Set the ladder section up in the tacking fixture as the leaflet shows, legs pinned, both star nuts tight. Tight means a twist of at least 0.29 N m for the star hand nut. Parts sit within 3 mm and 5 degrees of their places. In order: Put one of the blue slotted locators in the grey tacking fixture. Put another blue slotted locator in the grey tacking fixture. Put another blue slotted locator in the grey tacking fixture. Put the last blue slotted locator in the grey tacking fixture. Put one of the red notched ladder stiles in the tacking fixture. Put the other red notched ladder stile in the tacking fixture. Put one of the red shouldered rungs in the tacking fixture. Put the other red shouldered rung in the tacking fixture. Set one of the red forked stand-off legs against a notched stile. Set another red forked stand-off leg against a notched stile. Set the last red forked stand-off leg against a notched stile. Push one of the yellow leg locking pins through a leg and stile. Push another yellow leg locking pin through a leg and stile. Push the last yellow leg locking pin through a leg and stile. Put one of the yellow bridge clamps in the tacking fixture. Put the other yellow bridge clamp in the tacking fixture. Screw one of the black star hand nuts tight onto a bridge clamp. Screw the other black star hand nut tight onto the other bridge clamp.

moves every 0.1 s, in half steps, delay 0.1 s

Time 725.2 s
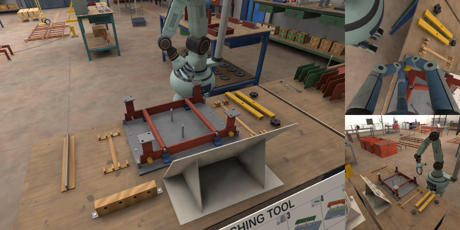C535 R522636533557582494523478405008t500497644i516506645m485506645e526510560

R507556481500502500500
R511564470i481496491
R511558470t500503499
R509542479
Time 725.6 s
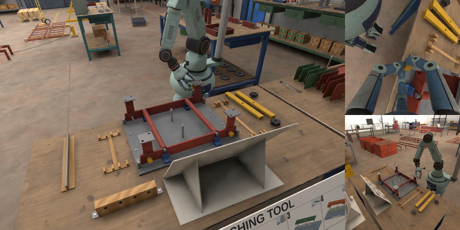C535 R524650529557582495522478405008t500497644i516506645m485506645e516517548

R506522490
hold
hold
hold
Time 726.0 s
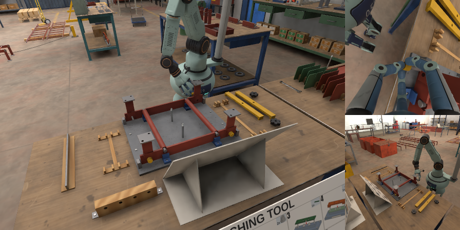C535 R525656526557582494522478405008t500497644i516506645m485506645e513521542

hold
R497498497495500497500m520496490
R492496494491502496500
R490496494491502496500
R492498494491502496500
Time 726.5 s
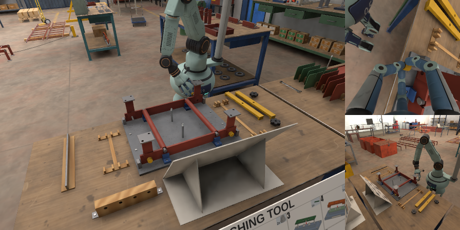C535 R524655525558581491521475406008t500497644i516506645m485506645e512521543

R497500495493502498500
R501500496
R501498496499500498500
R501498496
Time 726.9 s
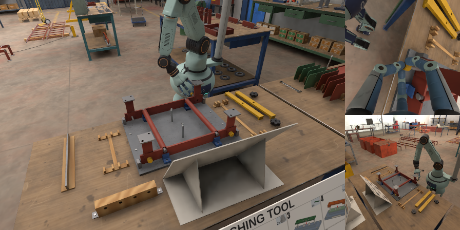C535 R523655524559579487519470407008t500497644i516506645m485506645e510522543

R500500494
R502500493i481496490
R500500500
Rt500503498m519496490
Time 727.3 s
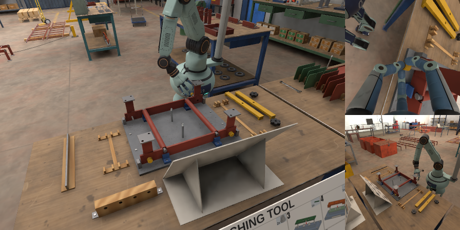C535 R524655523560579487519470407008t500497644i516506645m485506645e510522542

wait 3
Rt500502499
hold
R499500502
R499500504500502500500
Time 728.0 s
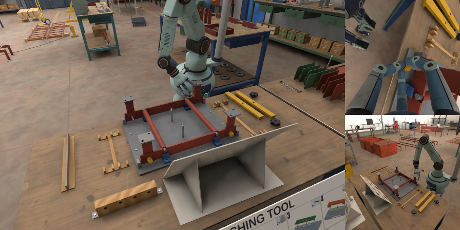C535 R523655523560579487519470407008t500497644i516506645m485506645e510522542

R501500504498504501500
R502500501498504501500
R503500497
R503500495
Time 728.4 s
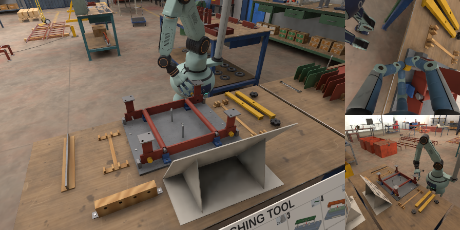C535 R524655524559579485517469406008t500497644i516506645m485506645e510522543

R503500495
R501500496
R501500496
R503500495
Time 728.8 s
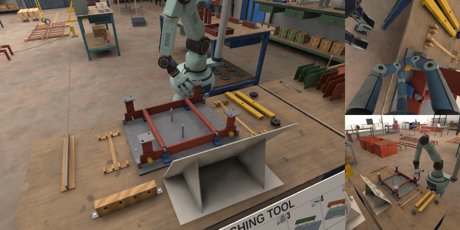C535 R524655523559579485517469406008t500497644i516506645m485506645e510522542

R504498493
R504498491
R504500491
R503500489
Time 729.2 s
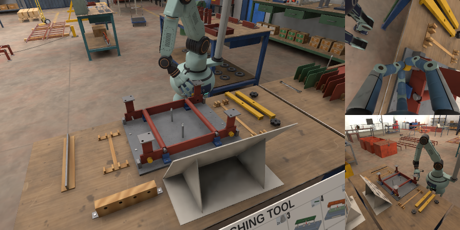C535 R525655521559579485517469406008t500497644i515506645m485506645e511522542

R503500489
R504500491
R504500491
R503498489
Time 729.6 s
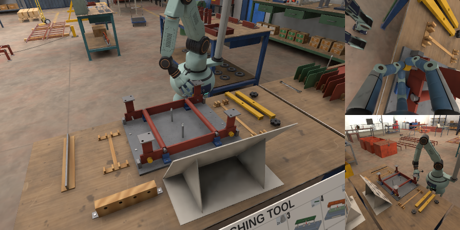C535 R526655519559579485517469406008t500497644i515506645m485506645e512522541

R503498489
R504500491m520497490
R504500491
R503500489
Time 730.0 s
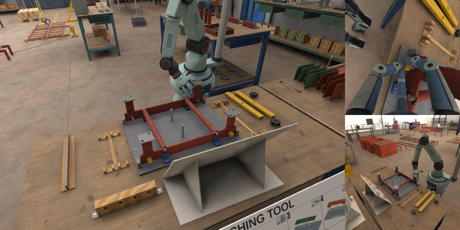C535 R526655516559579485517469406008t500497644i515506645m485506645e513523540

R503500489
R504498491
R502498493
hold
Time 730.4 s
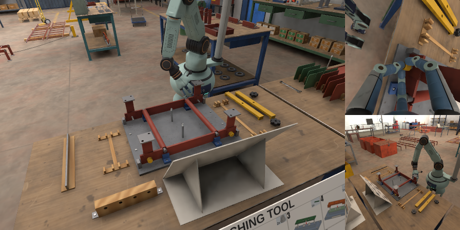C535 R527655514559579485517469406008t500497644i515506645m485506645e514523539

hold
Rt500502499i484495492m517497492
Rt500501500i493498497m507499497
Rt500499500i501500500m499500500
Rt500497500i502502500m498501500
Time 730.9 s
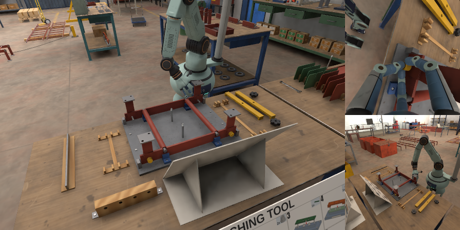C535 R527655514559579485517469406008t500497644i516506645m485506645e514523539

Rt500495500i504503500m496502500
Rt500483501i508507500m492507500
Rt500484502i506506501
Rt500487502i502503501m498504501
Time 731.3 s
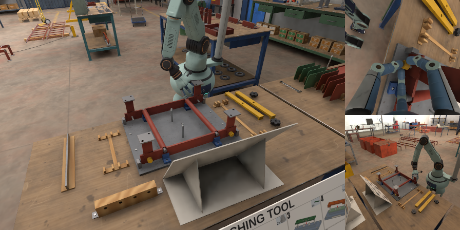C535 R527655514559579485517469406019t500491645i520509645m481508646e514523539

Rt500494501i498500501m502500501
R499500502502500501500m503499501
R498500507507500502500
R496498516511500503500t500499500i499500500m501500500
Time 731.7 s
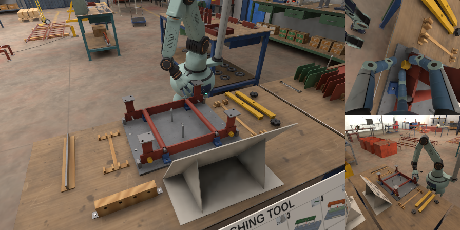C535 R527655514559579485517470406032t500477646i521512647m479512647e514523539

R495498522514500507500
R503498520512500505500
R512496515509500504500
R517496510502500501500
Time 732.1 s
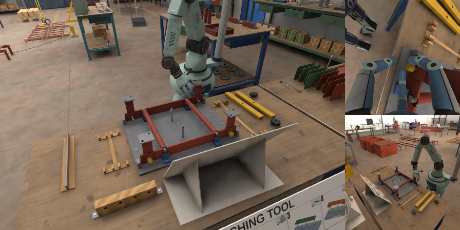C535 R527654518556582492518479404031t500477646i521511647m479512647e516521541

R518498504498500499500
R512498499496500499500
R506496492493500498500
R504496491493500498500
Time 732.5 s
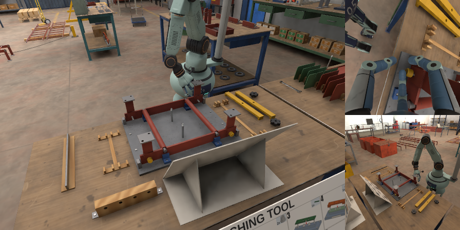C535 R530654519556582491518478404031t500476646i521511647m479511647e518520542

R502496491495500497500
hold
R501500498498500499500
hold
